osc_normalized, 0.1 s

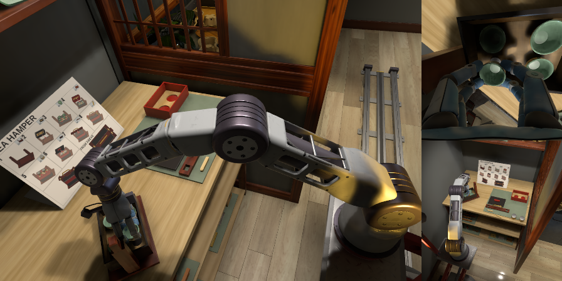R 945 246 88, -16 16 -97, 67 -71 -22, 29, tips 19 -22 147, 18 23 147, -18 24 146, -18 -23 146. Base. Camera 514 485 856, 31 -61 -72, -93 -36 -10

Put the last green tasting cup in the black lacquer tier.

[-0.008, 0.005, -0.041, 0.000, 0.000, 0.000, 0.77, 0.000, 0.000, 0.000, 0.000, 0.000, 0.000, 0.000, 0.000, 0.000, 0.000, 0.000, 0.000, 0.000, 0.000, 0.000]
